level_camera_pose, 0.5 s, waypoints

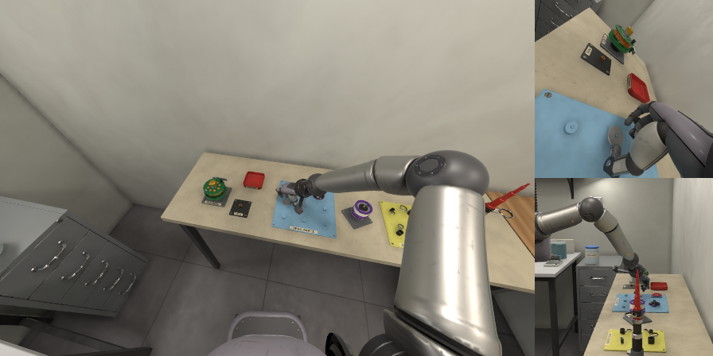R 75 600 402, 0 100 0, -72 0 69, 22, tips 13 15 90, 13 63 91, 6 37 62, -8 34 55. Base. Camera 620, 0 75 66, 100 0 0
R519650350500600500428500569022t500500500i500500500m500500500r500500500 B500500500

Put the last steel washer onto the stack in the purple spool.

R519652351500600500428500569014t501504500i501491500
